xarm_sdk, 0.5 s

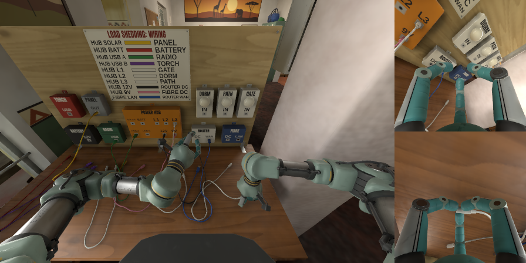R 410 -215 21, 2 -6 -100, 20 98 -6, 10, tips 0 -13 131, 10 4 130, -14 6 132. L 544 22 259, 95 -30 0, -5 -17 98, 32, tips 0 24 146, 21 -12 146, -21 -12 147. Base. Head 0 36. Camera 113 -1 610, 81 0 -59, 0 -100 0
right.set_servo_cartesian([409.6, -214.9, 21.3, -176.8, 2.0, 168.3])
right.set_gripper_position(57)
right.move_thumb(0.0, -12.5, 130.6)
right.move_index(9.9, 4.5, 130.5)
right.move_middle(-13.5, 6.3, 131.7)
left.set_servo_cartesian([543.7, 21.7, 258.7, 90.2, -10.1, 72.4])
left.set_gripper_position(192)
left.move_thumb(0.0, 23.8, 146.2)
left.move_index(20.9, -12.3, 146.3)
left.move_middle(-20.9, -12.2, 146.6)
base.move(0.0, 0.0, 0.0)
head.move(0.1, 36.0)

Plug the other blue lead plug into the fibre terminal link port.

right.set_servo_cartesian([408.3, -214.9, -1.0, -176.8, 1.9, 168.7])
right.set_gripper_position(68)
right.move_thumb(0.0, -14.2, 130.6)
right.move_index(11.4, 4.9, 130.5)
right.move_middle(-15.3, 6.9, 131.9)
left.set_servo_cartesian([543.6, 21.9, 258.8, 90.2, -10.0, 72.5])
left.set_gripper_position(194)
left.move_thumb(0.0, 24.3, 146.0)
left.move_index(20.7, -12.3, 146.3)
left.move_middle(-20.9, -12.3, 146.5)
base.move(-0.1, 0.0, 0.0)
